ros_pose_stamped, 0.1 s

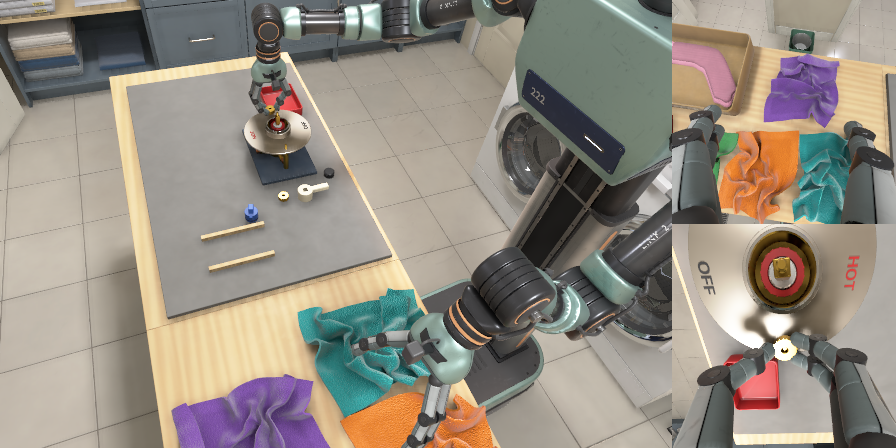R 447 -600 115, 0 0 -100, 100 -8 0, 15, tips 0 -17 145, 12 15 146, -12 14 146. L 603 238 279, 58 0 -82, 0 -100 0, 126, tips 0 75 145, 12 -74 147, -12 -74 147. Base. Camera 810 391 933, -33 -53 -78, -89 44 7
right_pose: {position: {x: 0.4469, y: -0.6001, z: 0.1145}, orientation: {x: 0.735, y: 0.678, z: 0.001, w: 0.001}}
right_gripper: {position: 0.0146}
right_thumb: {thumb_x: 0.0000, thumb_y: -0.0174, thumb_z: 0.1451}
right_index: {index_x: 0.0115, index_y: 0.0147, index_z: 0.1458}
right_middle: {middle_x: -0.0115, middle_y: 0.0139, middle_z: 0.1460}
left_pose: {position: {x: 0.6031, y: 0.2376, z: 0.2792}, orientation: {x: -0.953, y: 0.000, z: -0.304, w: 0.001}}
left_gripper: {position: 0.1261}
left_thumb: {thumb_x: 0.0000, thumb_y: 0.0751, thumb_z: 0.1454}
left_index: {index_x: 0.0115, index_y: -0.0741, index_z: 0.1465}
left_middle: {middle_x: -0.0115, middle_y: -0.0741, middle_z: 0.1465}
base: {forward: 0.0000, left: 0.0000, turn_left: 0.000}

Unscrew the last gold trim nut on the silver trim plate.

right_pose: {position: {x: 0.4479, y: -0.5996, z: 0.1167}, orientation: {x: 0.549, y: 0.836, z: 0.001, w: -0.001}}
right_gripper: {position: 0.0005}
right_thumb: {thumb_x: 0.0000, thumb_y: -0.0025, thumb_z: 0.1391}
right_index: {index_x: 0.0115, index_y: 0.0050, index_z: 0.1419}
right_middle: {middle_x: -0.0115, middle_y: 0.0044, middle_z: 0.1421}
left_pose: {position: {x: 0.6031, y: 0.2380, z: 0.2791}, orientation: {x: -0.953, y: 0.000, z: -0.304, w: 0.001}}
base: {forward: 0.0001, left: 0.0000, turn_left: 0.000}
